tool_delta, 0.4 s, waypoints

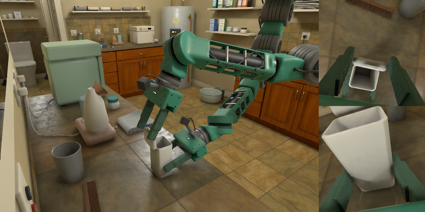R -1 423 525, -84 29 -45, -47 0 88, 59. L -41 302 505, -41 89 -22, -46 0 89, 59. Base. Camera 459, 0 40 91, 100 1 0

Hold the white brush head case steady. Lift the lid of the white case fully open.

R496500499500500499487 L500500501500500500523 B500500500
